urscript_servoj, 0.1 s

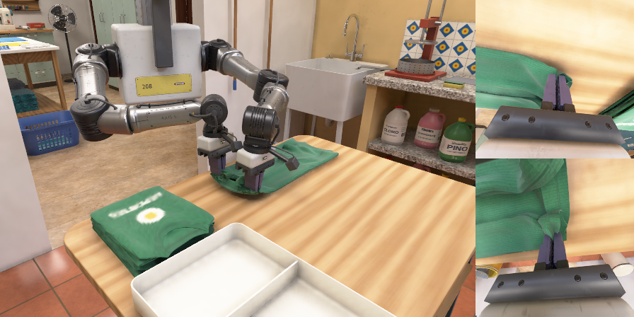R joints 75 10 -78 83 71 -94 48, 551 33 41, 7 2 -100, 38 -92 0, 3. L joints 81 11 -81 50 82 -92 -118, 671 87 42, -6 -3 -100, 39 -92 1, 3. Torso joints 239. Base. Camera 1383 -282 482, -83 38 -42, 41 91 1
servoj([1.3038, 0.1668, -1.3665, 1.4412, 1.2315, -1.6443, 0.8304]) # right
rq_move(246) # right
servoj([1.4075, 0.1878, -1.4062, 0.8809, 1.4303, -1.5995, -2.0633]) # left
rq_move(246) # left
set_torso([0.239])
set_base([0.000, 0.000, 0.0000])

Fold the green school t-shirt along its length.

servoj([1.3209, 0.1542, -1.3536, 1.4453, 1.2450, -1.6668, 0.8442]) # right
rq_move(255) # right
servoj([1.4219, 0.2132, -1.3954, 0.9196, 1.4372, -1.6231, -2.0509]) # left
rq_move(255) # left
set_base([0.000, 0.000, 0.0003])
